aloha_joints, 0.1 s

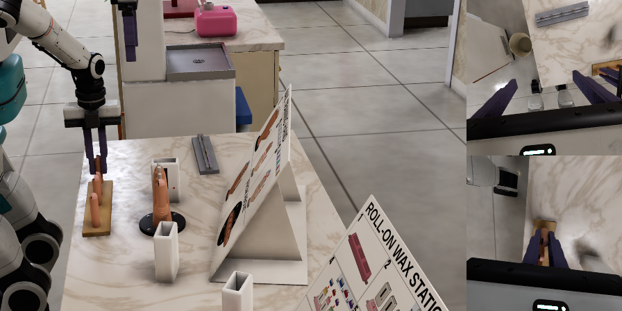R joints -47 134 25 126 -82 50 -32, 355 -267 58, 0 0 -100, 100 4 0, 17. L joints 116 10 -94 81 115 -94 72, 441 -4 276, 0 0 -100, 0 -100 0, 128. Torso joints 346. Base. Camera 559 -1841 802, 7 91 -42, 100 -8 -1
[2.021, 0.168, -1.641, 1.416, 2.008, -1.646, 1.250, 1.00, -0.817, 2.343, 0.435, 2.208, -1.423, 0.865, -0.553, 0.13, 0.346, 0.000, 0.000, 0.000]

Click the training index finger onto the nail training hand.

[2.021, 0.168, -1.641, 1.417, 2.008, -1.646, 1.250, 1.00, -0.727, 2.312, 0.448, 2.215, -1.339, 0.939, -0.616, 0.00, 0.346, 0.000, 0.000, 0.000]
